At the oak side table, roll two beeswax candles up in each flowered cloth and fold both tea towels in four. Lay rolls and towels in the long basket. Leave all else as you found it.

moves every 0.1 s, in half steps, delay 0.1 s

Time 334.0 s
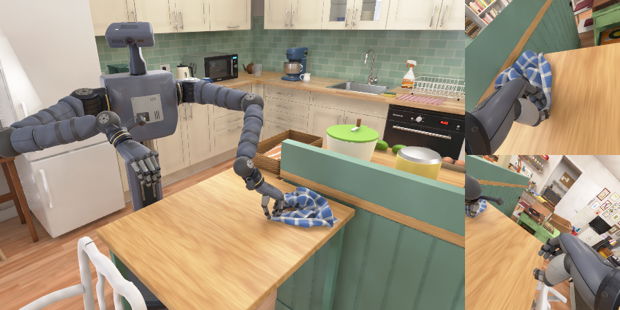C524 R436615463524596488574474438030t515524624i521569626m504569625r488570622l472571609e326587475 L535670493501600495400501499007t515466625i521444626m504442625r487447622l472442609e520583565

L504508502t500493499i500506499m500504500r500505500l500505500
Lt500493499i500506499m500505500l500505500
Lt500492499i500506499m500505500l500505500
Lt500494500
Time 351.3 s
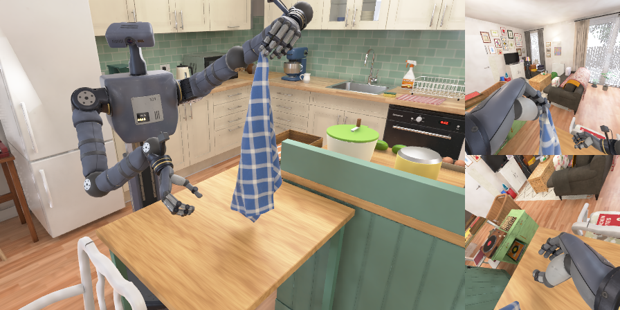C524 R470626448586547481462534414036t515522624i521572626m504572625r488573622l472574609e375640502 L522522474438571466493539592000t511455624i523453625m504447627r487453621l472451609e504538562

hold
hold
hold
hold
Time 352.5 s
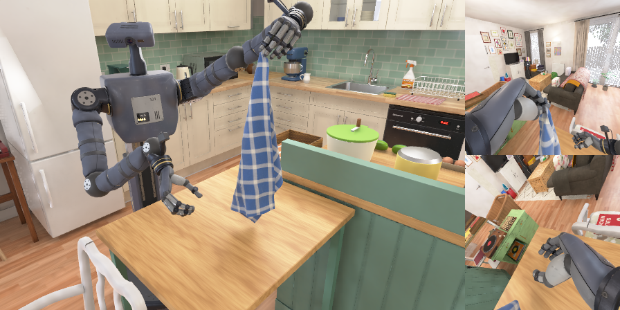C524 R470625448586547481462534414036t515522624i521572626m504572625r488573622l472574609e375640502 L522522474438571466493539592000t511455624i523453625m504447627r487453621l472451609e504538562

hold
hold
hold
hold
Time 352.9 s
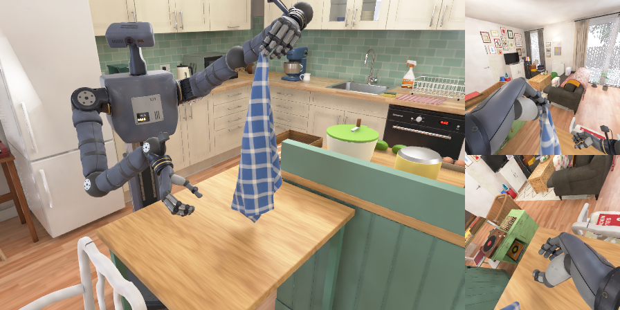C524 R470625448586547481462534414036t515522624i521572626m504572625r488573622l472574609e375640502 L522522474438571466493539592000t511455624i523453625m504447627r487453621l472451609e504538562

hold
hold
R497498500496498498500e486500494 L499498501497500497500e521506519
R493496498492494497500e472498488 L497498503495500494500
R490494498486488497500 L494500505495498491500
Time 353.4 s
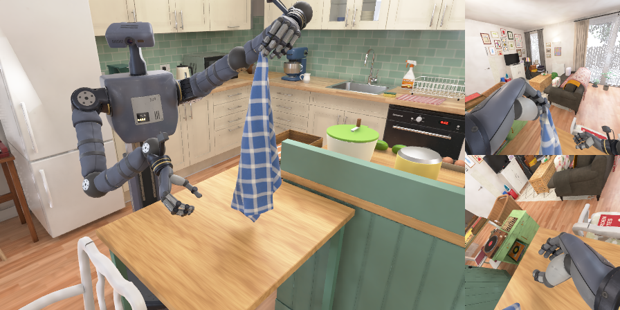C524 R469625447587546481464533413036t515522624i521572626m504572625r488573622l472574609e374640501 L521522474439571465494540591000t511455624i523453625m504447627r487453621l472451609e506538563

R486494500482486495500 L490500507492498488500
R483492499482486492500 L486498505490498487500
R482492498483484494500 L484498504490498487500
R482492498483484494500 L484498501490500487500
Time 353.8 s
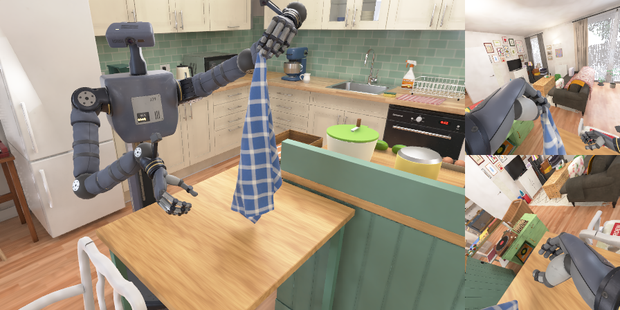C524 R466623447591540486476520405036t515522624i521572626m504572625r488573622l472574609e363641500 L519522475447574459497547588000t510455624i523453625m504447627r487453621l472451609e517541575

R482490498482486492500 L486500502489500486500
R483488499482486492500 L486500502488498487500
R482490501482486492500 L486498502489498488500
R480486502482484492500e449492490 L483498502489498488500
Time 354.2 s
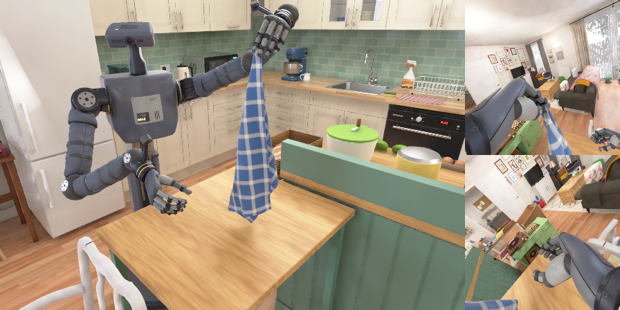C524 R462621447594533491488508401036t515522624i521572626m504572625r488573622l472574609e353641500 L516522475455575452501554584000t510455624i523453625m504447627r487453621l472451609e520543581

R477486502483484491500e448488489 L482500501490498487500
R476484504483486491500 L482500501490500487500
R476484506483486491500 L482500501488500487500
R473480509483486491500 L483500499488498487500
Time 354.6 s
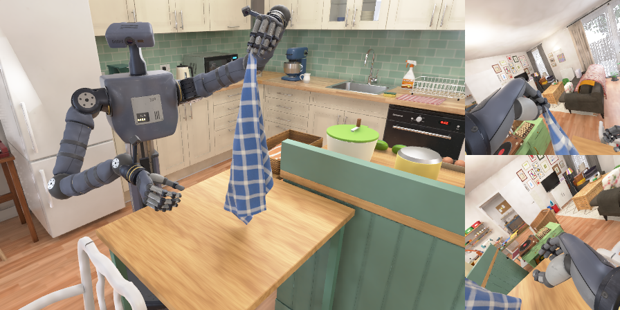C524 R458617448596527497498496400036t515522624i521572626m504572625r488573622l472574609e344639498 L513522475462575446506560580000t510455624i523453625m504447627r487453621l472451609e522544584

R469476510485486490500 L482500501489498488500
R466472513485486487500 L480500499488500490500
R463468519488486484500 L479502498488500490500
R464468520496486484500 L477502497489498488500
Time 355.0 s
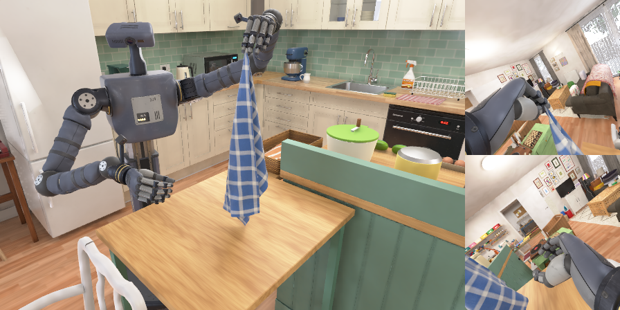C524 R450611452598517506509483402036t515522624i521572626m504572625r488573622l472574609e330636499 L508522474470572438511567573000t510455624i523453625m504447627r487453621l472451609e524547588

R468472519505486485500 L476502498489498488500
R474476516510484485500 L476502498486500488500
R477478513515484486500 L476504495486500488500e504502513
R480480514516484488500 L475504494488500490500t508476488
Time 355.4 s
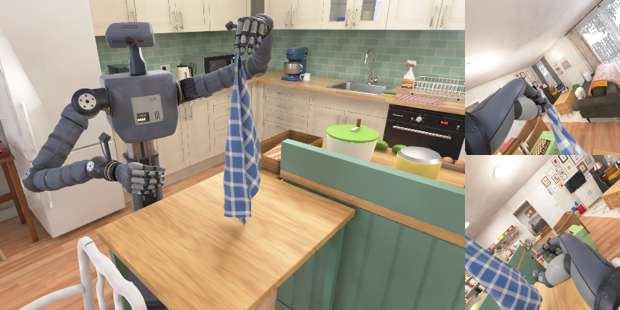C524 R444604457598505518518488402036t515522624i521572626m504572625r488573622l472574609e321630498 L503523473477568430517573566000t510451622i522454624m504446628r487453621l472451609e525547591

R481484515514486489500 L472504494488500490500
R483484514514488489500 L475504494487500493500
R486486511513488490500 L478504494489500494500
R491490508510492493500 L483504497492500494500
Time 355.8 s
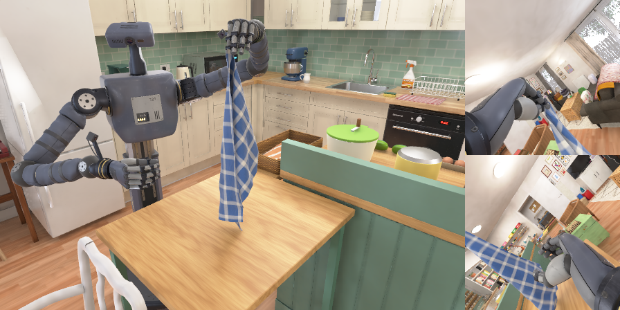C524 R440600460596495528527496404036t515522624i521572626m504572625r488573622l472574609e315624497 L498524471481563424522578559000t510450622i522455624m504445628r487453621l472451609e526548592

R493494507509494495500 L487502498495500494500
hold
hold
hold
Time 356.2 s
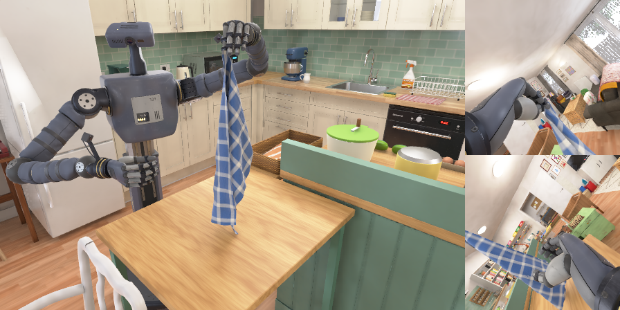C524 R439599461595491530530499405036t515522624i521572626m504572625r488573622l472574609e313622497 L496524471483561423524579557000t510450622i522455624m504445628r487453621l472451609e526548592

hold
hold
hold
hold
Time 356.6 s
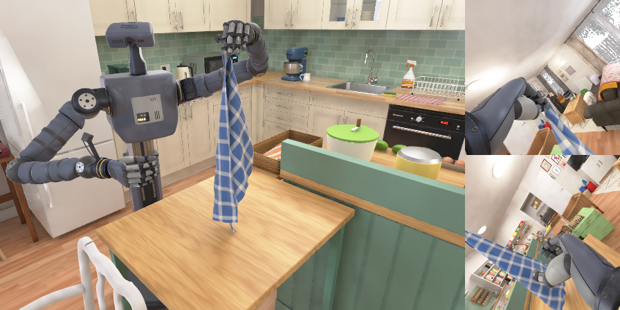C524 R439599461595491530530499405036t515522624i521572626m504572625r488573622l472574609e313622496 L496524471483561423524579557000t510450622i522455624m504445628r487453621l472451609e526548592

hold
hold
hold
hold
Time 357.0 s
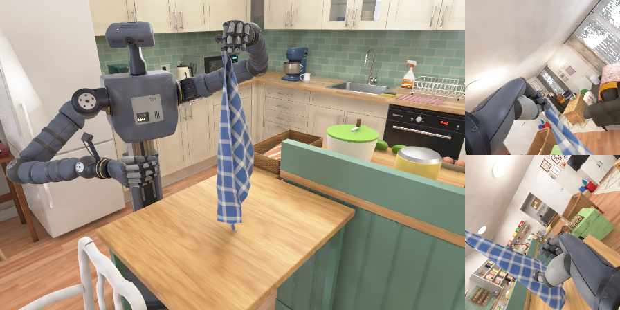C524 R439599461595491530530499405036t515522624i521572626m504572625r488573622l472574609e313622496 L496524471483561423524579557000t510450622i522455624m504445628r487453621l472451609e526548592

hold
hold
hold
hold
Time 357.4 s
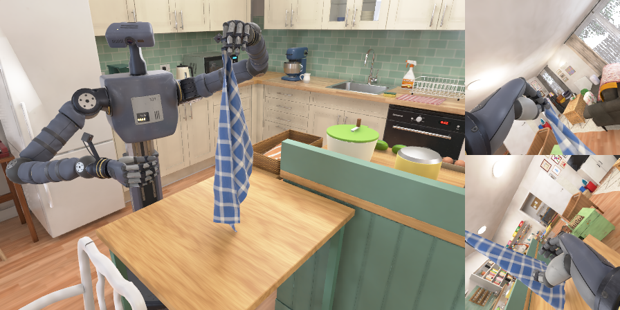C524 R439599461595491530530499405036t515522624i521572626m504572625r488573622l472574609e313622496 L496524471483561423524579557000t510450622i522455624m504445628r487453621l472451609e526548592

hold
hold
hold
hold
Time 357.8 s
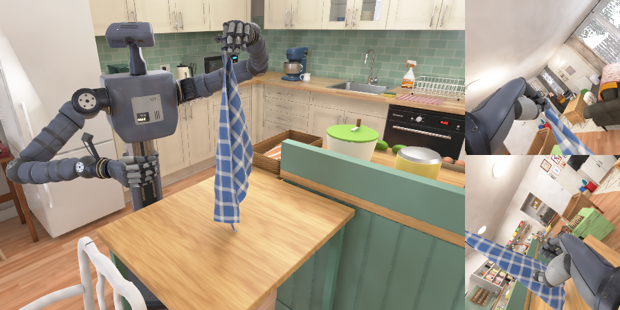C524 R439599461595491530530499405036t515522624i521572626m504572625r488573622l472574609e313622496 L496524471483561423524579557000t510450622i522455624m504445628r487453621l472451609e526548592

hold
hold
hold
hold
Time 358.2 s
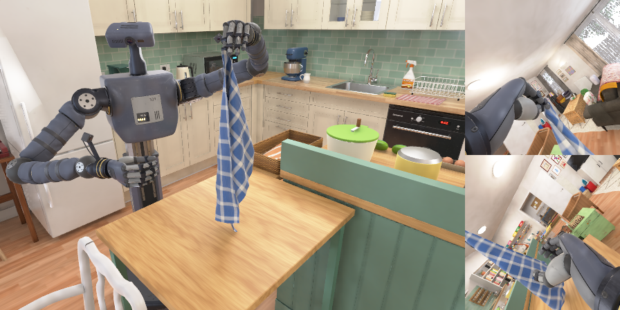C524 R439599461595491530530499405036t515522624i521572626m504572625r488573622l472574609e313622496 L496524471483561423524579557000t510450622i522455624m504445628r487453621l472451609e526548592

hold
hold
hold
hold
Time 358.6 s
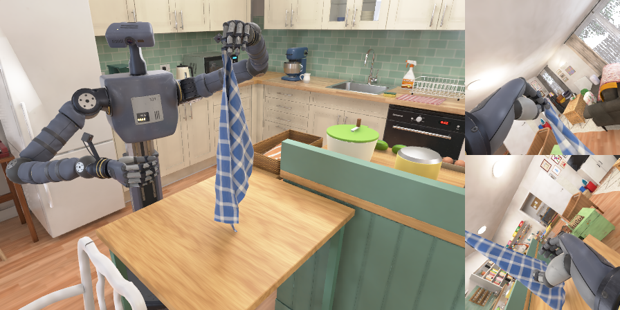C524 R439599461595491530530499405036t515522624i521572626m504572625r488573622l472574609e313622496 L496524471483561423524579557000t510450622i522455624m504445628r487453621l472451609e526548592

hold
hold
hold
hold
